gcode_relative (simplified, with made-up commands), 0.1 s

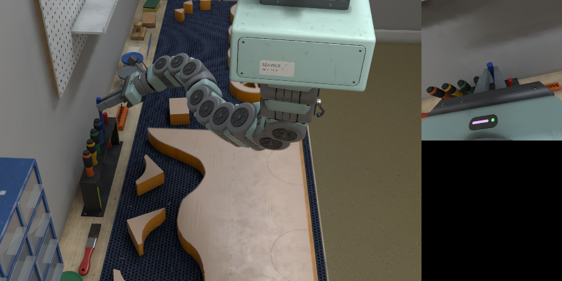R 520 559 231, -6 85 -52, 100 7 0, 14. Base. Camera -832 34 1269, 76 10 -64, 14 -99 0

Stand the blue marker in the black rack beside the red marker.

G91 G1 X-0.1 Y0.0 Z-7.9 A0.0 B0.0 C0.0 S0.0
